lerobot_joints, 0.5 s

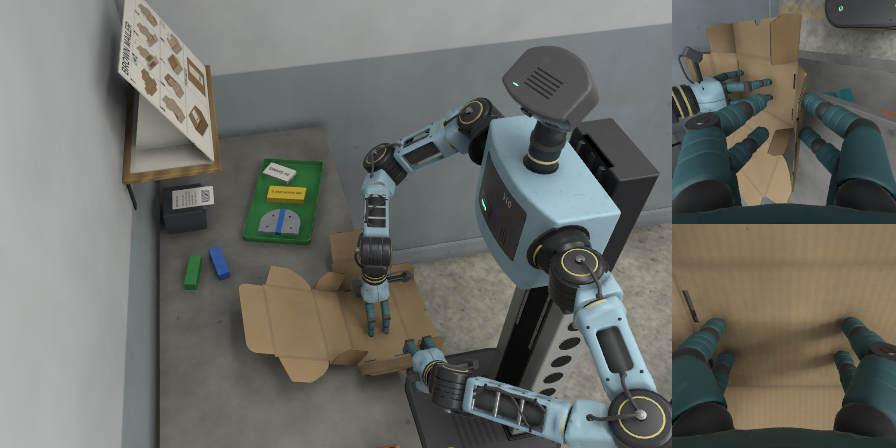R joints 48 25 -76 107 52 -95 -16, 369 -38 15, 0 0 -100, -2 100 0, 104, tips 19 -60 131, 19 60 131, -19 60 131, -19 -60 131. L joints 78 89 -103 130 117 -46 -70, 327 180 118, 2 -70 -71, -2 71 -70, 30, tips 19 24 131, 19 -23 131, -19 -23 131, -19 24 131. Torso joints 727. Base. Camera 624 830 1249, -13 -69 -72, -98 20 -1
{"right_j1.pos": 48.1, "right_j2.pos": 25.1, "right_j3.pos": -75.8, "right_j4.pos": 106.8, "right_j5.pos": 52.3, "right_j6.pos": -94.8, "right_j7.pos": -16.1, "right_grip.pos": 93, "right_thumb_x.pos": 19.0, "right_thumb_y.pos": -60.4, "right_thumb_z.pos": 131.1, "right_index_x.pos": 18.6, "right_index_y.pos": 59.9, "right_index_z.pos": 131.1, "right_middle_x.pos": -18.6, "right_middle_y.pos": 60.0, "right_middle_z.pos": 131.2, "right_ring_x.pos": -18.6, "right_ring_y.pos": -59.9, "right_ring_z.pos": 131.1, "left_j1.pos": 78.0, "left_j2.pos": 89.5, "left_j3.pos": -103.3, "left_j4.pos": 130.1, "left_j5.pos": 117.4, "left_j6.pos": -45.5, "left_j7.pos": -70.1, "left_grip.pos": 27, "left_thumb_x.pos": 18.8, "left_thumb_y.pos": 23.6, "left_thumb_z.pos": 131.1, "left_index_x.pos": 18.6, "left_index_y.pos": -22.9, "left_index_z.pos": 131.0, "left_middle_x.pos": -18.6, "left_middle_y.pos": -23.2, "left_middle_z.pos": 131.2, "left_ring_x.pos": -18.6, "left_ring_y.pos": 23.8, "left_ring_z.pos": 131.1, "t1.pos": 726.8, "forward.pos": 0.0, "left.pos": 0.0, "turn_left.pos": 0.0}

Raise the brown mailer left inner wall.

{"right_j1.pos": 47.9, "right_j2.pos": 25.1, "right_j3.pos": -76.1, "right_j4.pos": 106.7, "right_j5.pos": 52.2, "right_j6.pos": -94.6, "right_j7.pos": -16.1, "right_grip.pos": 93, "right_thumb_x.pos": 18.8, "right_thumb_y.pos": -58.3, "right_thumb_z.pos": 130.9, "right_index_x.pos": 18.6, "right_index_y.pos": 60.9, "right_index_z.pos": 131.1, "right_middle_x.pos": -18.6, "right_middle_y.pos": 59.3, "right_middle_z.pos": 131.6, "right_ring_x.pos": -18.6, "right_ring_y.pos": -58.4, "right_ring_z.pos": 131.3, "left_j1.pos": 91.7, "left_j2.pos": 70.2, "left_j3.pos": -109.2, "left_j4.pos": 132.2, "left_j5.pos": 107.8, "left_j6.pos": -38.2, "left_j7.pos": -42.6, "left_grip.pos": 27, "left_thumb_x.pos": 18.7, "left_thumb_y.pos": 23.1, "left_thumb_z.pos": 131.0, "left_index_x.pos": 18.6, "left_index_y.pos": -22.6, "left_index_z.pos": 131.0, "left_middle_x.pos": -18.6, "left_middle_y.pos": -22.7, "left_middle_z.pos": 130.9, "left_ring_x.pos": -18.6, "left_ring_y.pos": 23.5, "left_ring_z.pos": 131.2, "t1.pos": 725.1, "forward.pos": 0.0, "left.pos": 0.1, "turn_left.pos": 0.0}
